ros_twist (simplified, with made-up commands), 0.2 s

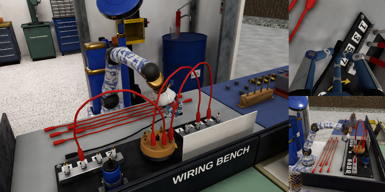R 527 186 63, 7 45 -89, 99 8 12, 7, tips 0 -17 145, 3 8 143, -7 6 143. Base. Camera 1258 -283 592, -82 36 -45, 42 91 -4

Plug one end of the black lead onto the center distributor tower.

twist: {linear: {x: 0.003, y: -0.064, z: 0.129}, angular: {x: -0.54, y: -0.36, z: 0.30}}
gripper: {position: 0.016}
thumb: {thumb_x: 0.000, thumb_y: 0.023, thumb_z: -0.021}
index: {index_x: -0.024, index_y: -0.016, index_z: -0.030}
middle: {middle_x: 0.025, middle_y: -0.015, middle_z: -0.029}
cmd_vel: {linear: {x: 0.000, y: 0.000}, angular: {z: 0.00}}
